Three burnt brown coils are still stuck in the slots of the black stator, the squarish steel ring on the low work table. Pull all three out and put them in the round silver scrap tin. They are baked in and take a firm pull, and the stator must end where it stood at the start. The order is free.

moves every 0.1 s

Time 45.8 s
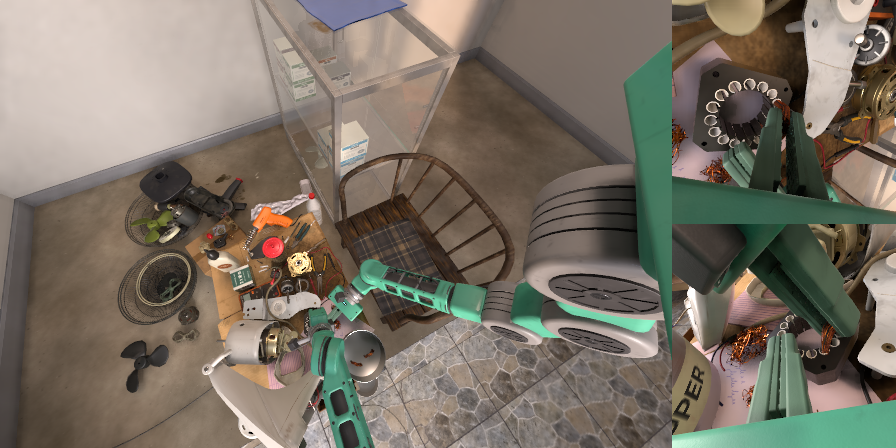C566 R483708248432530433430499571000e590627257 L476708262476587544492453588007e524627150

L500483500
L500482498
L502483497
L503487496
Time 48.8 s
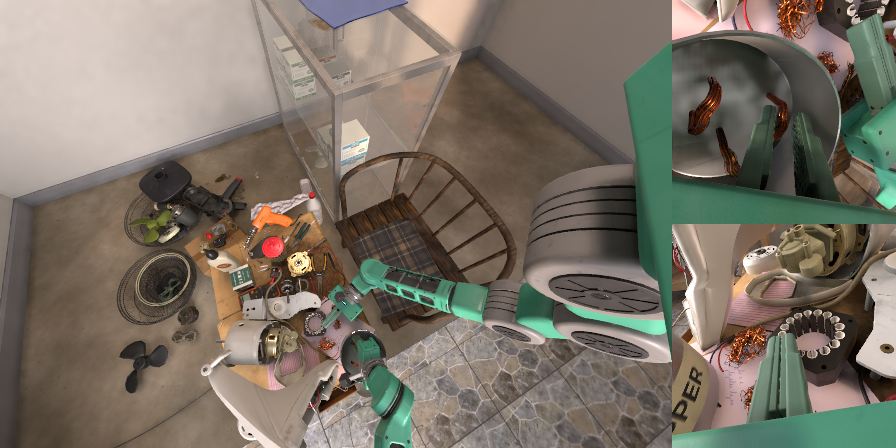C566 R483707248432530433430499571000e589625258 L512709242475586544492453588018e514622125

hold
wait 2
R503504498 L503491496
R501499500 L505480493
R502490501 L504467494
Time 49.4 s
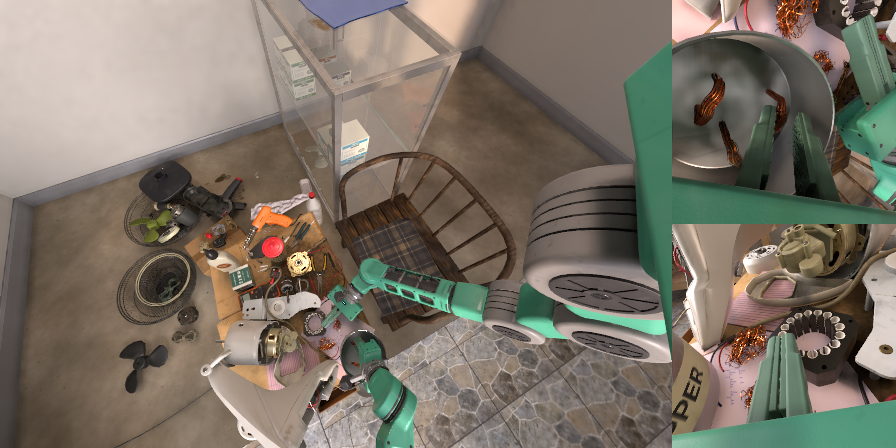C566 R483707248433531433429500571000e589625258 L512705240475586544492453588018e513621123

R503478506 L501459498
R511471516 L500454502
R519470524500500500530 L500455502
R521474525 L500463500
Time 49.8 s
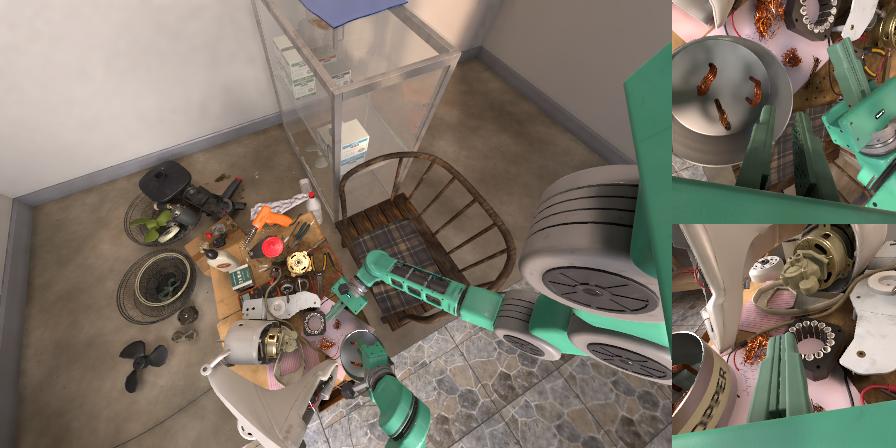C566 R488696254433531433430500571000e592620250 L513687240475586544492453588018e512617120

R518480520 L500472499
R510489511 L499486500
L500495501
hold
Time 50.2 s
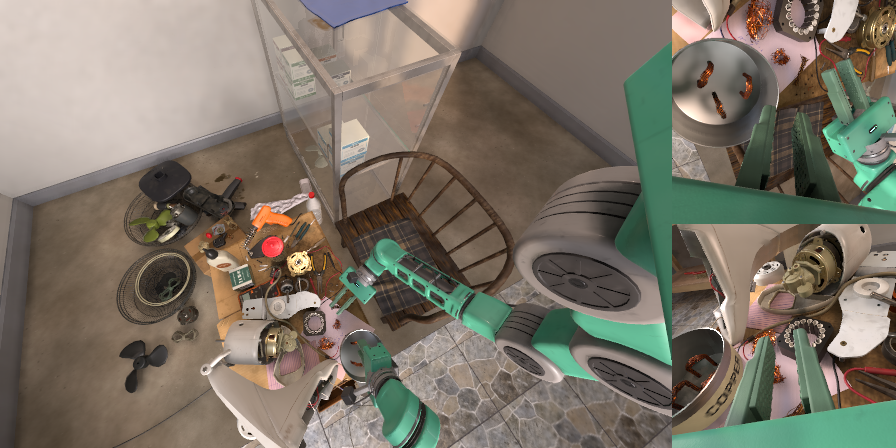C566 R492690260433531433430500571025e590618245 L513679240475586544492453588018e512616119

R500500500 L500500500
hold
hold
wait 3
L499501500
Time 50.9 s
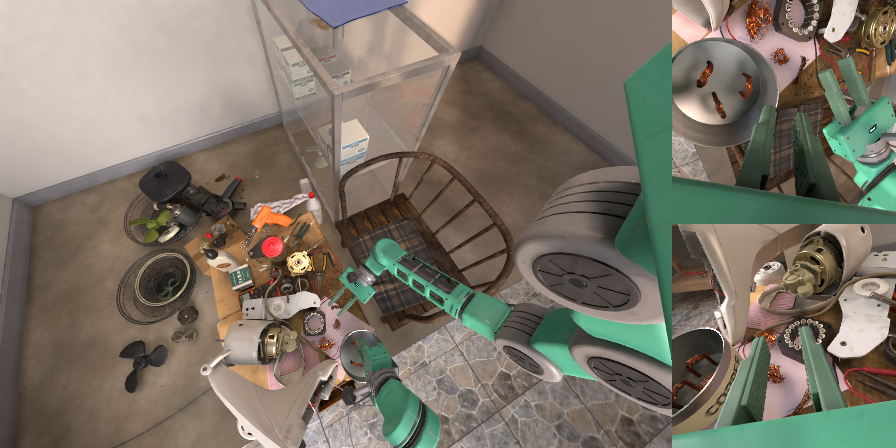C566 R492690260433531433430500571030e589618245 L513679240475586544492453588018e512616119

hold
hold
hold
hold
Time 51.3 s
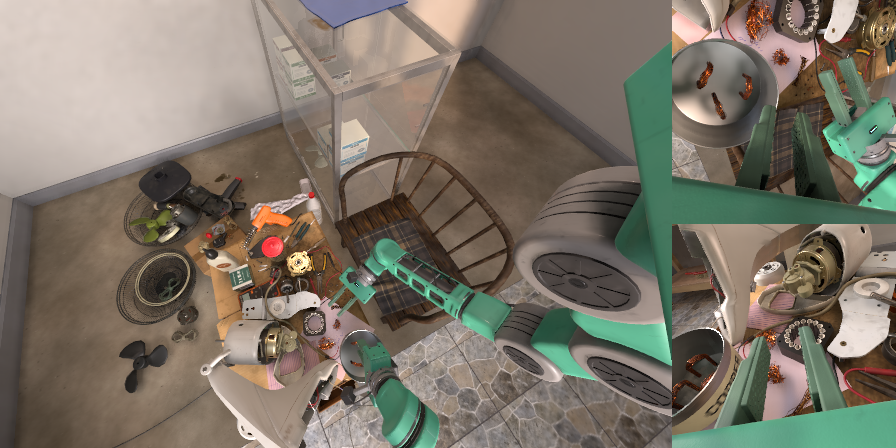C566 R492690260433531433430500571030e589618245 L512679240475586544492453588018e512616119

hold
hold
hold
hold
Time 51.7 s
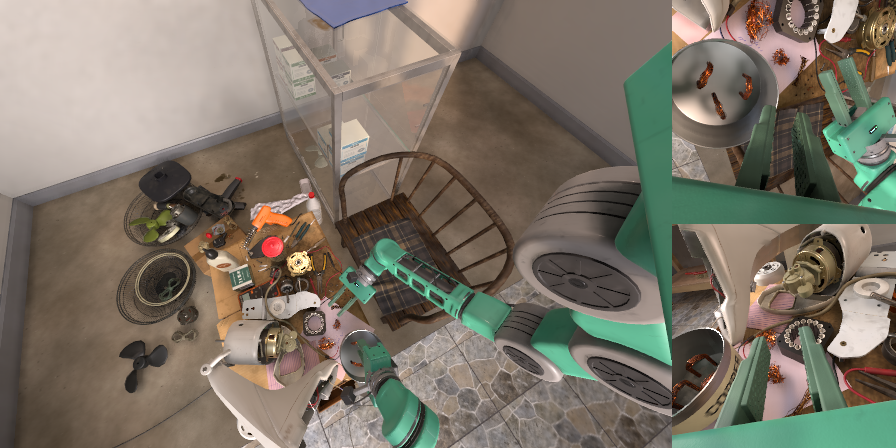C566 R492690260433531433430500571030e589618245 L513679240475586544492453588018e512616119

done
